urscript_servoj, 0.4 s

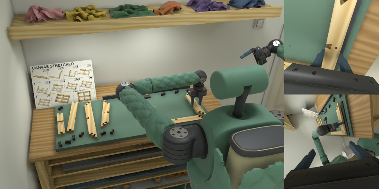R joints 82 83 -66 109 -34 75 -146, 631 -420 360, 3 86 -50, -10 -50 -86, 110. L joints 86 16 -90 102 85 -90 86, 681 -140 71, 0 0 -100, 0 -100 0, 44. Torso joints 582. Base. Camera -743 615 1168, 81 -22 -55, -25 -97 0
servoj([1.4388, 1.4540, -1.1515, 1.9104, -0.5912, 1.3024, -2.5550]) # right
rq_move(0) # right
servoj([1.4949, 0.2846, -1.5708, 1.7821, 1.4839, -1.5645, 1.4965]) # left
rq_move(153) # left
set_torso([0.582])
set_base([0.000, 0.000, 0.0000])

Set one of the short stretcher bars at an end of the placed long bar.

servoj([1.4756, 0.2826, -1.5831, 1.7809, 1.4615, -1.5508, 1.4985]) # left
rq_move(178) # left
set_base([0.000, 0.000, 0.0003])
